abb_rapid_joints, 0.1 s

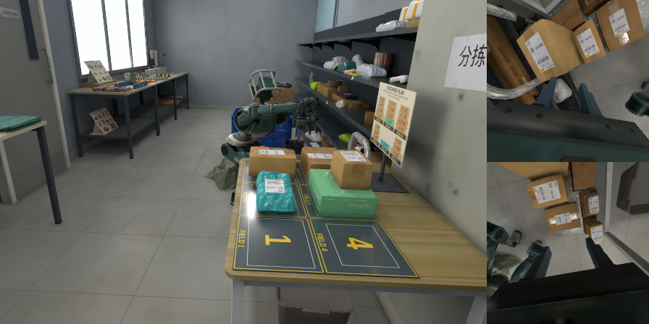R joints 117 32 -101 71 110 -103 -6, 530 -213 772, -3 -4 -100, 70 -72 0, 67. L joints 113 9 -90 81 90 -92 -18, 519 -8 766, 37 4 -93, -93 -1 -37, 43. Torso joints 22. Base. Camera 1663 -1921 1307, -65 68 -34, 72 69 3
T_ROB_R: MoveAbsJ [116.9,31.6,-101.1,70.7,110.0,-103.3,-5.6], vmax, fine, tool0;
T_ROB_R: g_MoveTo 67.2;
T_ROB_L: MoveAbsJ [112.8,9.4,-90.5,80.6,90.4,-92.3,-18.3], vmax, fine, tool0;
T_ROB_L: g_MoveTo 43.4;
Set_torso [21.6];
Set_base [0.0,0.0,0.0];

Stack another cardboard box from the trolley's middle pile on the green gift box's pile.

T_ROB_R: MoveAbsJ [116.4,31.9,-101.1,71.2,109.7,-102.9,-5.9], vmax, fine, tool0;
T_ROB_R: g_MoveTo 62.2;
T_ROB_L: MoveAbsJ [112.5,9.5,-90.7,81.0,90.1,-92.1,-17.5], vmax, fine, tool0;
